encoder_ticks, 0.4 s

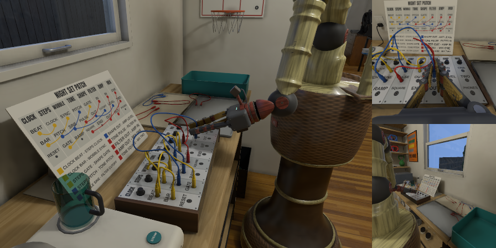R joints -47 17 61 81 -105 59 -24, 599 280 957, 87 -28 -40, -29 -96 3, 7. Torso joints 288. Base. Camera 687 1012 1318, -7 -90 -42, -100 8 0
1508,2237,2741,2972,859,2720,1776,7,288,0,0,2048

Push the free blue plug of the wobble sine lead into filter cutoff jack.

1503,2264,2755,2952,843,2748,1804,0,288,0,0,2048
